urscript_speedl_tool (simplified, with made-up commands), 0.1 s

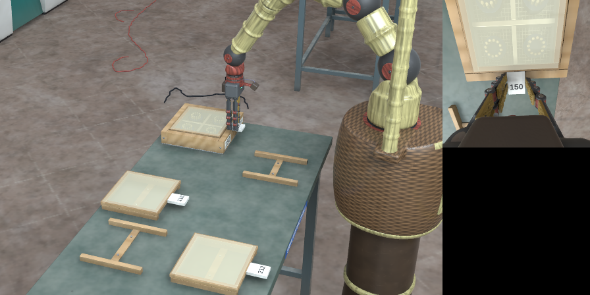R 52 1294 2380, 1 100 -1, 33 0 95, 43. Camera 1372, 0 51 86, 100 0 0

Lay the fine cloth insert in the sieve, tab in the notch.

speedl(in_tool([0.000, 0.000, 0.000, 0.00, 0.00, 0.00]), a=5)
rq_move(150)
